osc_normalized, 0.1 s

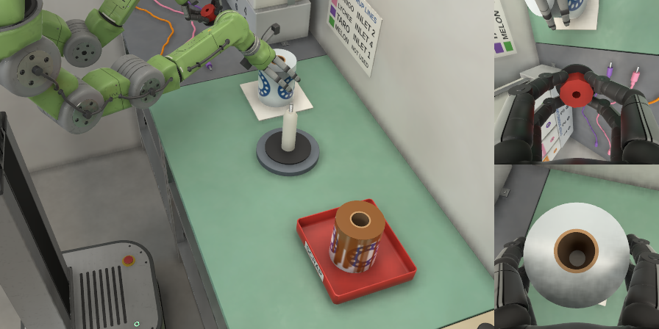R 674 165 101, 56 22 -80, 36 -93 0, 126, tips 18 -72 147, 18 71 147, -18 71 147, -18 -71 147. L 510 299 233, 51 12 -85, -85 -4 -52, 19, tips 19 17 144, 18 -18 145, -18 -19 145, -18 20 145. Base. Camera 271 -1090 1128, 17 66 -73, 97 -24 0

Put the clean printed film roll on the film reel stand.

[0.004, -0.011, -0.001, 0.000, 0.000, 0.000, -1.00, 0.000, 0.000, 0.000, 0.000, 0.000, 0.000, 0.000, 0.000, 0.000, 0.000, 0.000, 0.000, 0.000, 0.000, 0.000, 0.000, 0.000, 0.000, 0.94, 0.000, 0.000, 0.000, 0.000, 0.000, 0.000, 0.000, 0.000, 0.000, 0.000, 0.000, 0.000, 0.000, 0.000, 0.000]
